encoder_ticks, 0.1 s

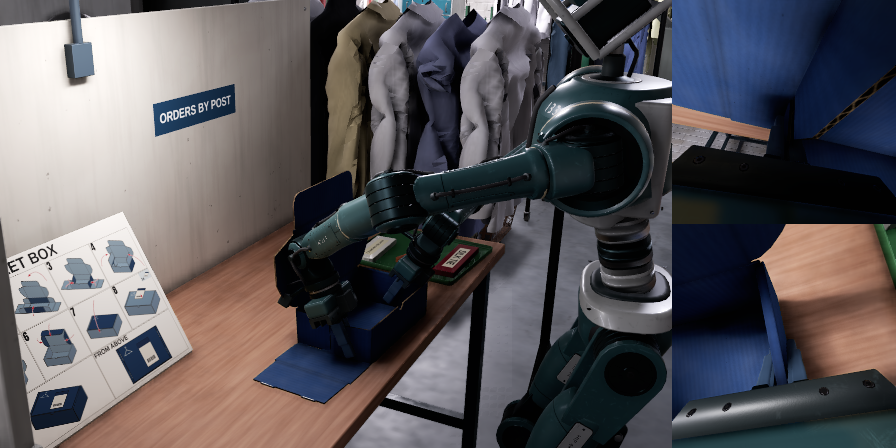R joints 46 20 -85 103 16 -91 95, 424 -45 26, 50 -12 -86, -22 -98 0, 10. L joints 80 26 -118 67 108 -79 28, 439 210 23, -42 6 -90, -15 -99 0, 2. Torso joints 437. Base. Camera 69 1440 738, 29 -89 -34, -95 -31 1
2566,2274,1079,3219,2232,1010,3125,10,2957,2347,705,2814,3280,1153,2364,2,437,0,0,2048

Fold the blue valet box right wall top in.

2557,2272,1065,3196,2211,1028,3135,8,2955,2345,708,2806,3282,1148,2360,0,436,0,0,2048
